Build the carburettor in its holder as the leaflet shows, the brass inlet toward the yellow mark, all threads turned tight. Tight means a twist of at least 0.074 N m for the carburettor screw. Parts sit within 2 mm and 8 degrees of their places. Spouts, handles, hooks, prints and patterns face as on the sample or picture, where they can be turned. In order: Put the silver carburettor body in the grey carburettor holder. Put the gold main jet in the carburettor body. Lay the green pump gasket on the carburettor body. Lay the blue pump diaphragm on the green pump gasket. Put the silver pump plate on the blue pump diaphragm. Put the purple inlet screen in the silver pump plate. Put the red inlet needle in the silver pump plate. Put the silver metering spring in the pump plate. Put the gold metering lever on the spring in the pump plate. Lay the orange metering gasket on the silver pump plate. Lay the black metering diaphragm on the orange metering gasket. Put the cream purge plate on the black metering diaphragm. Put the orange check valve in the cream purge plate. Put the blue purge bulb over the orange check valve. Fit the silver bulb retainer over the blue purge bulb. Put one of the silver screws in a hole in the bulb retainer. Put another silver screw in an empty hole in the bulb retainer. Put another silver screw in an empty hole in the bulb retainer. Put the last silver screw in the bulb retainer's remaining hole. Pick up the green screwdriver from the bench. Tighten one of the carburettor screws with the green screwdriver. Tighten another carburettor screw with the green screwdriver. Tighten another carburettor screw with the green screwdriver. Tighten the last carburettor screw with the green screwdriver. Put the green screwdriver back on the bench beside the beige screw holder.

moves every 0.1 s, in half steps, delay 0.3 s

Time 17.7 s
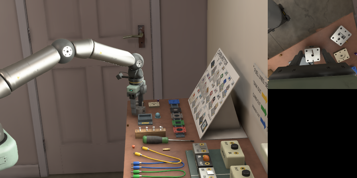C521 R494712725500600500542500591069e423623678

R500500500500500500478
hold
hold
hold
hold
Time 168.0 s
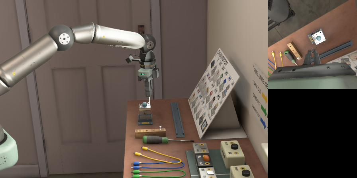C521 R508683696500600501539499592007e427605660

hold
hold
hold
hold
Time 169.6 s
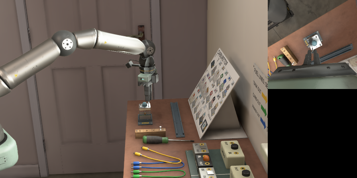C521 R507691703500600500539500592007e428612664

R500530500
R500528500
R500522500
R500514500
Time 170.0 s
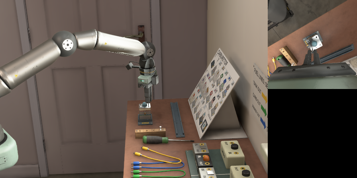C521 R507693703500600501539500592007e428613664

R500506500
R500502500
hold
hold
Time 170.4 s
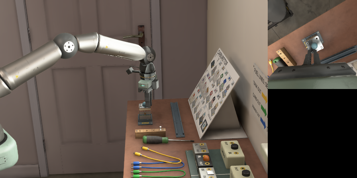C521 R507698703500600501539500592008e429615665

R500502500500500500507
hold
hold
hold
R501478496
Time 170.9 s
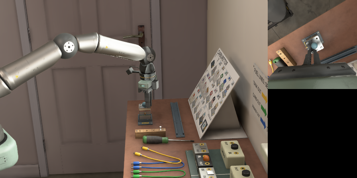C521 R507698703500600500539500592007e429615665

R505464487
R514474456
R521500423500500500504
R527514406
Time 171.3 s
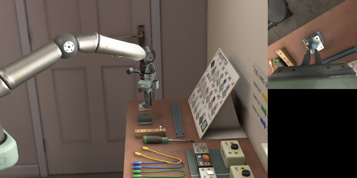C521 R507697703500600500539500592014e429614665

R526522403
R528526404
R527524408
R519520428
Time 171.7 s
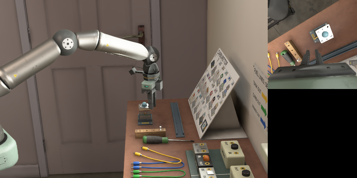C521 R511695688500600501540500592018e430610657

R512514453
R506506477
hold
hold
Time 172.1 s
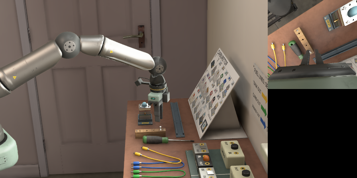C521 R516700670500600501540499592018e434610648

hold
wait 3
R502514501
R502526501
R500526500
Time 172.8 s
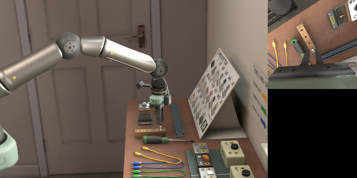C521 R518701666500600500539500592018e435610647

R500518500
R500510500
hold
hold
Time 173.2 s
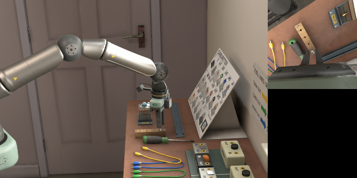C521 R518705666500600500539500592018e436612647

hold
R500500500500500500488
hold
hold
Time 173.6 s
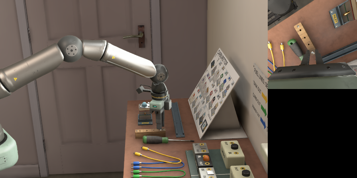C521 R518706666500600501539500592018e436613647

hold
R500500500500500500497
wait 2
R500482500
R500460500
R499432504
R496416511
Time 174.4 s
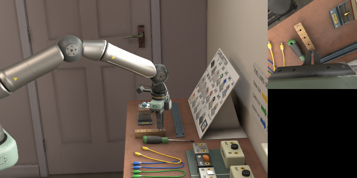C521 R518706666500600501539500592007e436613647

R487416529
R477430551
R469454574
R465474585
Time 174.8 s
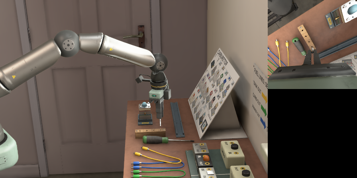C521 R518695666500600501539499592007e433607647

R461488590
R461492590
R461492590
R464496589
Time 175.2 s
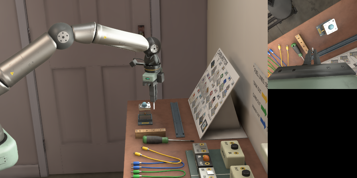C521 R512682679500600501539499592007e428602653

R466512583
R470528572
R482536545
R493536514
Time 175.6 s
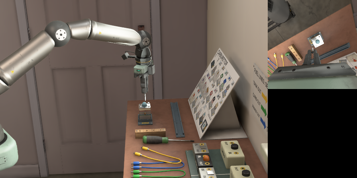C521 R502680702500600500539500592007e423602663

R499524502
hold
hold
hold
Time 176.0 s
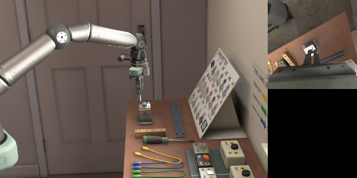C521 R498686712500600500540500592007e422606668

hold
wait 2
R499506497
R499512497
R500512500
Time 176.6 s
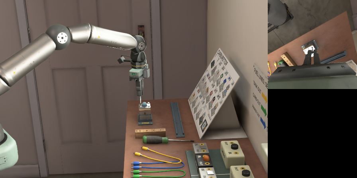C521 R498688712500600501539500592007e422607669

R500510500
R500506500
hold
hold
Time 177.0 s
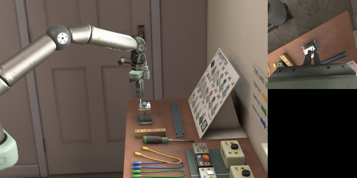C521 R498690712500600501539499592007e422607669

R500512500
R500524500
R500530500
R500528500
